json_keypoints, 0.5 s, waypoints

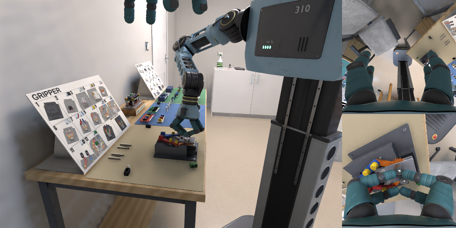R 302 -220 60, 17 9 -98, -47 88 0, 9, tips 19 -12 109, 19 13 109, -19 8 106, -19 -7 107. L 563 87 448, 0 0 -100, 0 -100 0, 112, tips 19 66 131, 19 -66 131, -19 -66 131, -19 66 131. Base. Camera 695 350 401, -47 -82 -33, -87 50 0
{"right": {"points": [281.6, -230.4, 177.8, 309.3, -232.2, 60.1, 295.7, -206.8, 60.1], "thumb": [18.6, -12.1, 109.1], "index": [18.6, 12.9, 109.2], "middle": [-18.6, 8.3, 106.2], "ring": [-18.6, -7.0, 106.5]}, "left": {"points": [563.4, 86.6, 567.6, 563.1, 20.9, 447.5, 563.0, 152.6, 447.7], "thumb": [18.6, 66.1, 131.0], "index": [18.6, -66.1, 131.0], "middle": [-18.6, -66.1, 131.0], "ring": [-18.6, 66.2, 131.0]}, "base": [0.0, 0.0, 0.000]}

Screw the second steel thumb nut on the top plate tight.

{"right": {"points": [280.9, -228.8, 178.1, 304.6, -246.0, 60.7, 306.2, -214.7, 60.5], "thumb": [18.6, -14.6, 109.1], "index": [18.6, 15.0, 109.2], "middle": [-18.6, 10.3, 106.2], "ring": [-18.6, -9.1, 106.5]}, "left": {"points": [563.0, 86.6, 567.8, 562.8, 20.8, 447.8, 562.7, 152.5, 447.8]}, "base": [0.1, 0.0, 0.000]}
